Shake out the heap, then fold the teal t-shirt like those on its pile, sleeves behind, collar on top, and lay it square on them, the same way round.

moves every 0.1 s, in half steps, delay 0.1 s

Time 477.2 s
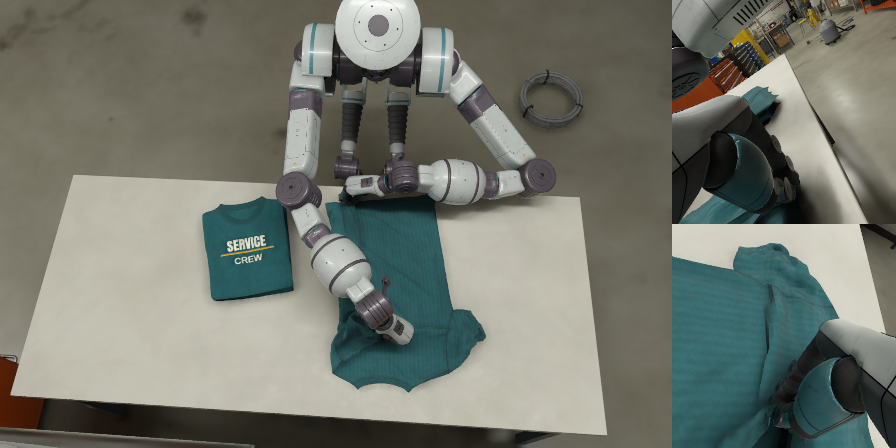C565 R526949367472595514585531457000t521548654i531563655m506561654e459901461 L498950482473596500596527501000t519451654i531437655m506437654e648931489

R500500500
hold
hold
R502496500t504534485e500490498
R500494500t503522491i498488495m500499498
R500492500t501499497i499508500m499513500
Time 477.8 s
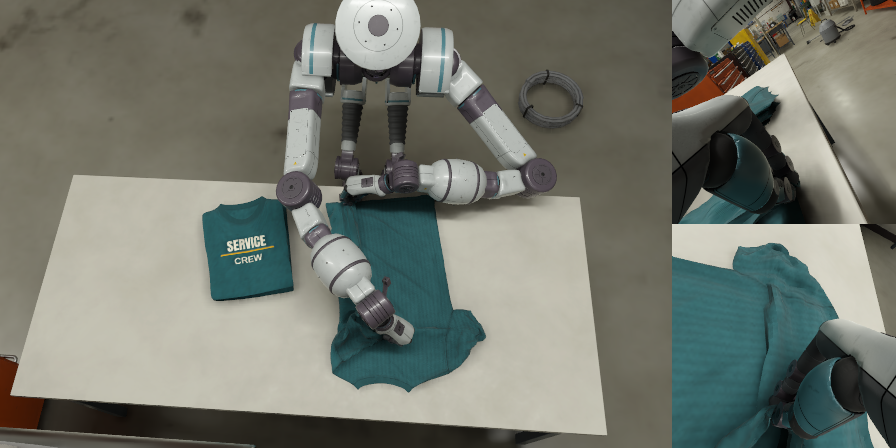C565 R526949366472595514585531457000t521548654i531563655m506561654e459900461 L498950482474596500596526501000t519451654i531437655m506437654e648930489

Rt500482500i499516500m499524502
Rt501479500i499522500m500521501
Rt500481501i499519500m500514501
Rt500493500i500510500
R500500500t500499500m500502500
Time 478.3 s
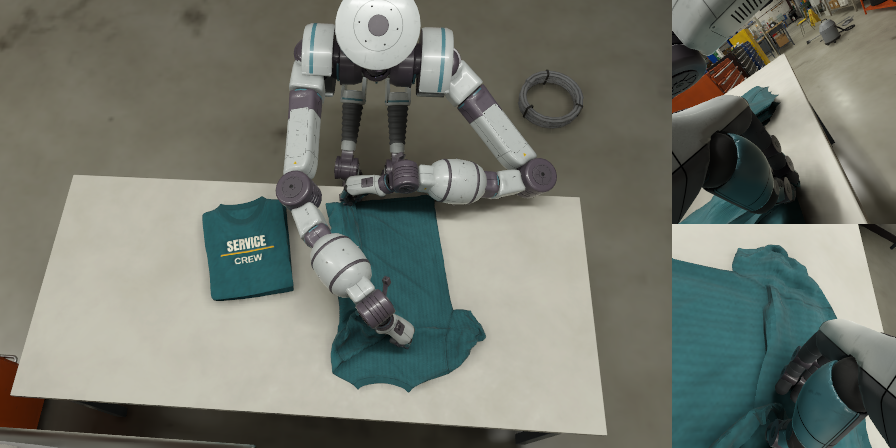C565 R526948366472595514585531457037t521528653i530586655m506586655e459899461 L498950482474596500596526501000t519451654i531437655m506437654e648930489

hold
Rt500502500i500499500m500499500
R498490500499500498500t500498500i500502500m500503500
R498476500498500493500t500494500i500506500m500506500
R489458502495498486500m500506500
R483446504490496481500
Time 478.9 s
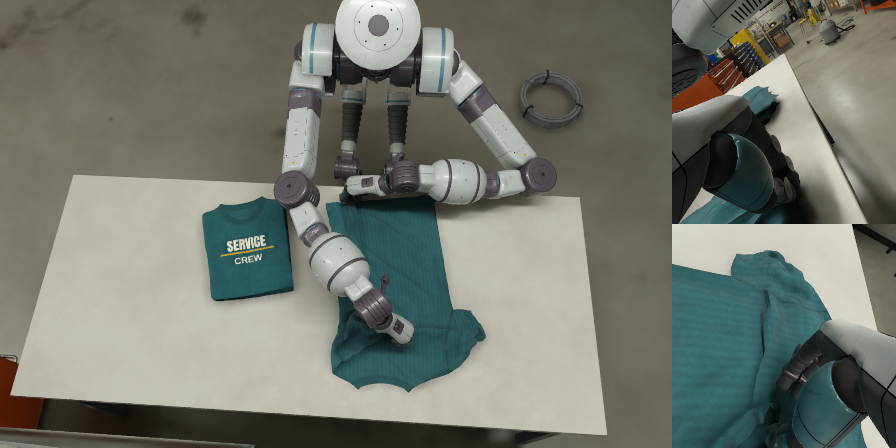C565 R526945366475596513586528457045t521526653i530591655m506591655e457899461 L498950482474596500596526501000t519451654i531437655m506437654e648930489

R466450506491494479500
R451462507491494479500
R438476508494494482500e419518519
R434484509496494485500e423516522
R434488509495494486500
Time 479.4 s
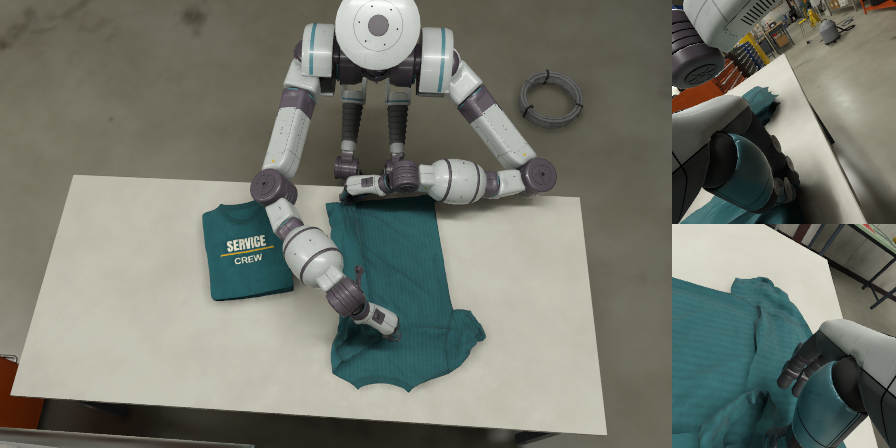C565 R517936368490599504591511460049t521523653i530593655m506593655e439902464 L498950482473596500596527501000t519451654i531437655m506437654e648930489

R434492509497496487500 L500500500
R443498507498498489500
R458500504499498494500
R477502503499498498500
hold
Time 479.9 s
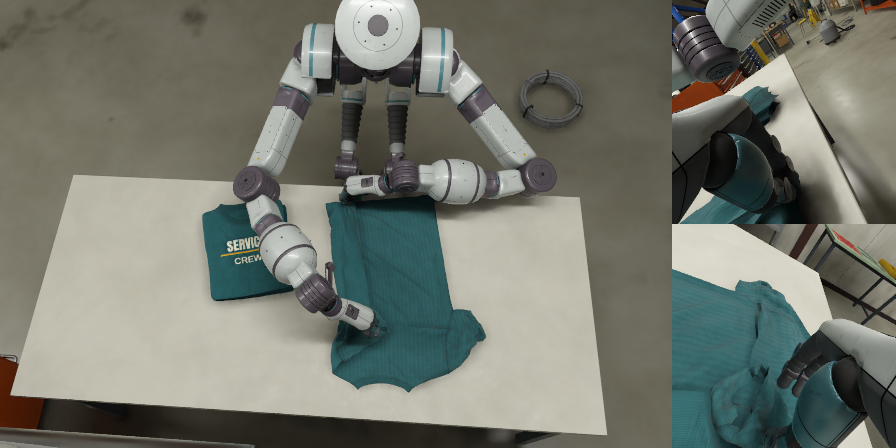C565 R503934369499600500593501463049t521523653i530593655m506593655e425906470 L498950482474596500596526501000t519451654i531437655m506437654e648930489

hold
R502498500
Rt500501500i500499500m500499500
R500502508500498500500
R498506518500494500500
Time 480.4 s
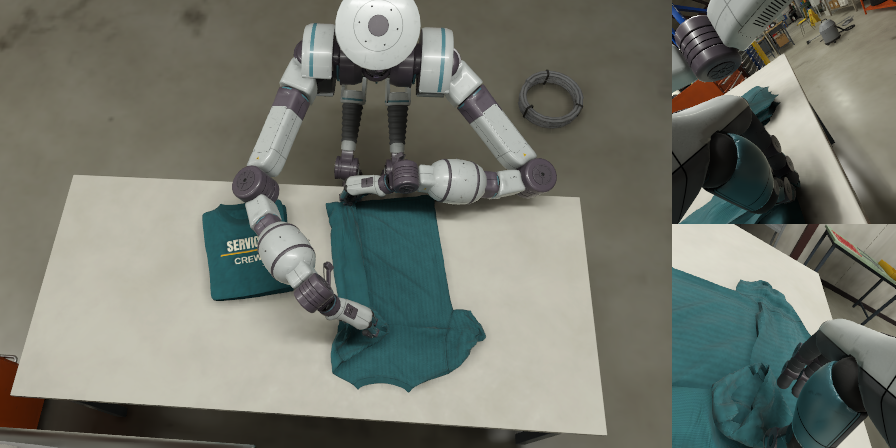C565 R502934370500600500593500463048t521523653i530593655m506592655e424907470 L498950482474596500596526501000t519451654i531437655m506437654e648930489

R497514530500488500500
R494520540500484500500
R494532540502482500500e478520513
R494538534502480499500e485520511
R498544524502484499500
